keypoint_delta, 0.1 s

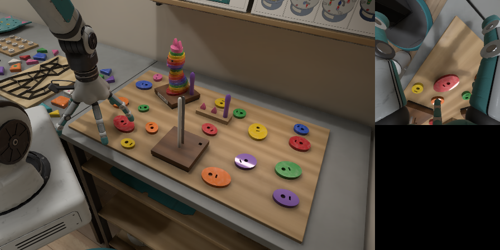R -255 510 616, 1 100 1, 75 -1 66, 158, tips 0 -118 127, 110 -36 131, 57 78 144, -57 78 144, -110 -36 131. Base. Camera 570, 2 65 76, 100 -3 0

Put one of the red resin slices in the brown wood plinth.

R507510488501500502501498502t500500500i502499498m500500500r500500500l498499498 B500500500
